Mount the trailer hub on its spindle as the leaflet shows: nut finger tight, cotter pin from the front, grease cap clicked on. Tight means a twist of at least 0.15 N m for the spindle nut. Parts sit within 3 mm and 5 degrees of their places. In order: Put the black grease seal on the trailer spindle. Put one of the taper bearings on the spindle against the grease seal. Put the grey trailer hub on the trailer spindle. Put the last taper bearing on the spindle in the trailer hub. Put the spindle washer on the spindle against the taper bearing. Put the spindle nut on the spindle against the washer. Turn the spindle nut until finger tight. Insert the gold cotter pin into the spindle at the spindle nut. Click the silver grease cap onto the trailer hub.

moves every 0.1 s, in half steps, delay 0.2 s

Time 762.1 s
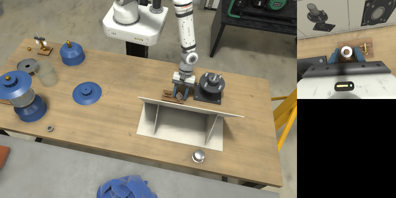C556 R552742416490591460403500525048e528608473

R500500500500500500460
R500500500500500500460
R500500500500500500490
R500500500500500500490
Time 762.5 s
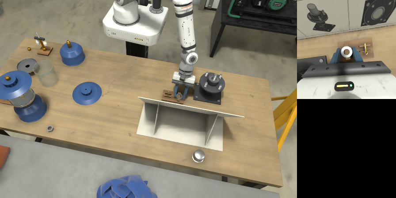C556 R552743416490591460403500525037e528608473

R500500500500500500490
R500492500
R500478500
R501454501500496500500
R504428501500492500500
R514408502500492500500
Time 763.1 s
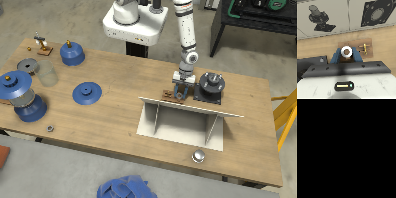C556 R552739416490591460403500525037e527605475

R524400504500492500500
R540404508500490500500
R555412511500490500500
R570424514500490500500
